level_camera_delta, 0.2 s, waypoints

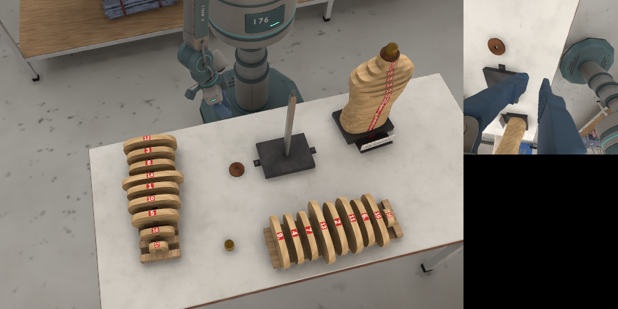R -73 1133 793, 27 96 2, -11 1 99, 24. Base. Camera 1283, -4 88 48, 100 5 0

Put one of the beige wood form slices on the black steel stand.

R493505500502496500500 B500500500
